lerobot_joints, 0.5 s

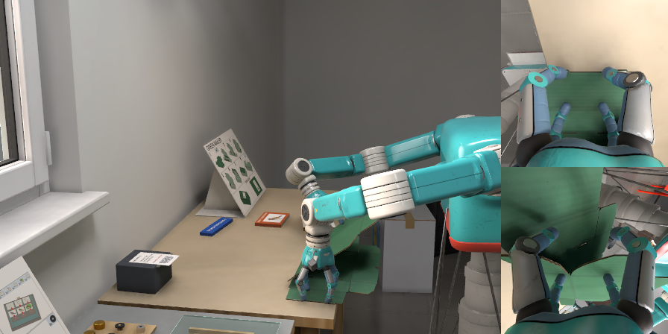R joints 64 30 -51 65 104 -104 -83, 443 -118 812, -57 34 -75, -43 66 62, 97, tips 0 -55 123, 55 0 123, 0 55 123, -56 0 123. L joints 75 62 -86 104 84 -69 -78, 448 275 765, 0 0 -100, 73 69 0, 71, tips 0 42 123, 42 0 123, 0 -42 123, -42 0 123. Torso joints 367. Base. Camera 280 1746 1410, 22 -95 -21, -98 -22 -1
{"right_j1.pos": 63.9, "right_j2.pos": 29.6, "right_j3.pos": -51.5, "right_j4.pos": 65.1, "right_j5.pos": 103.6, "right_j6.pos": -103.5, "right_j7.pos": -82.6, "right_grip.pos": 77, "right_thumb_x.pos": 0.0, "right_thumb_y.pos": -55.0, "right_thumb_z.pos": 123.2, "right_index_x.pos": 54.7, "right_index_y.pos": 0.0, "right_index_z.pos": 123.4, "right_middle_x.pos": 0.0, "right_middle_y.pos": 55.5, "right_middle_z.pos": 122.9, "right_ring_x.pos": -56.1, "right_ring_y.pos": 0.0, "right_ring_z.pos": 123.3, "left_j1.pos": 74.6, "left_j2.pos": 62.4, "left_j3.pos": -86.5, "left_j4.pos": 104.5, "left_j5.pos": 83.9, "left_j6.pos": -69.3, "left_j7.pos": -78.0, "left_grip.pos": 56, "left_thumb_x.pos": 0.0, "left_thumb_y.pos": 42.3, "left_thumb_z.pos": 123.5, "left_index_x.pos": 41.8, "left_index_y.pos": 0.0, "left_index_z.pos": 123.3, "left_middle_x.pos": 0.0, "left_middle_y.pos": -41.9, "left_middle_z.pos": 123.2, "left_ring_x.pos": -41.8, "left_ring_y.pos": 0.0, "left_ring_z.pos": 123.2, "t1.pos": 367.0, "forward.pos": 0.0, "left.pos": 0.0, "turn_left.pos": 0.0}

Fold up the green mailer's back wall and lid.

{"right_j1.pos": 55.0, "right_j2.pos": 28.0, "right_j3.pos": -41.0, "right_j4.pos": 55.2, "right_j5.pos": 119.0, "right_j6.pos": -102.2, "right_j7.pos": -76.8, "right_grip.pos": 77, "right_thumb_x.pos": 0.0, "right_thumb_y.pos": -55.1, "right_thumb_z.pos": 123.2, "right_index_x.pos": 55.0, "right_index_y.pos": 0.0, "right_index_z.pos": 123.3, "right_middle_x.pos": 0.0, "right_middle_y.pos": 54.6, "right_middle_z.pos": 123.3, "right_ring_x.pos": -49.0, "right_ring_y.pos": 0.0, "right_ring_z.pos": 125.4, "left_j1.pos": 74.1, "left_j2.pos": 62.1, "left_j3.pos": -86.8, "left_j4.pos": 104.2, "left_j5.pos": 83.5, "left_j6.pos": -68.9, "left_j7.pos": -77.7, "left_grip.pos": 66, "left_thumb_x.pos": 0.0, "left_thumb_y.pos": 45.5, "left_thumb_z.pos": 123.5, "left_index_x.pos": 46.5, "left_index_y.pos": 0.0, "left_index_z.pos": 123.4, "left_middle_x.pos": 0.0, "left_middle_y.pos": -51.6, "left_middle_z.pos": 123.4, "left_ring_x.pos": -51.5, "left_ring_y.pos": 0.0, "left_ring_z.pos": 124.0, "t1.pos": 366.3, "forward.pos": 0.0, "left.pos": 0.0, "turn_left.pos": 0.0}
